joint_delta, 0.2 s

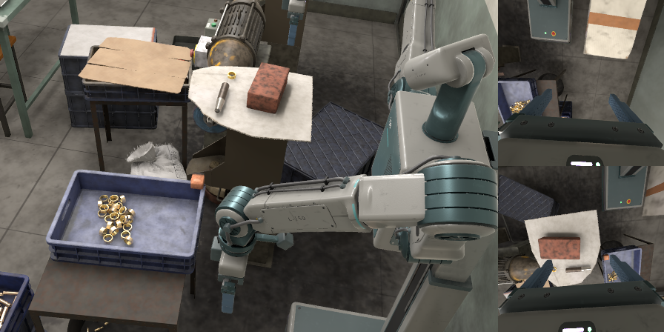R joints 9 114 106 115 -92 15, 420 -544 1245, 0 0 -100, 0 100 0, 110. L joints -11 147 119 139 -55 19, 450 378 1197, 0 0 -100, 0 100 0, 110. Torso joints 769. Camera 401 993 2103, 5 -72 -69, -99 -15 8

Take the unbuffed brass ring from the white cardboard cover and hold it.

R500499499500499499460 L499502499502500499460
